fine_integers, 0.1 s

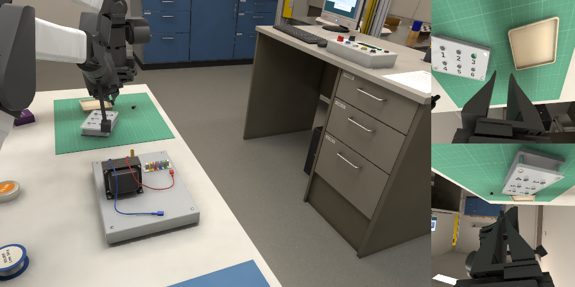R 372 241 100, 28 77 -58, -96 17 -24, 9. L 376 359 67, 0 -3 -100, 43 90 -2, 25. Camera 223 -579 450, 43 75 -50, 88 -46 8
37224,24107,10027,-15383,16219,5211,855,37572,35887,6706,6954,30534,-401,2480

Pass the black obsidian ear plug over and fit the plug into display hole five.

36609,25341,9379,-14032,18212,6805,397,37181,36529,6481,7363,30453,-186,2470
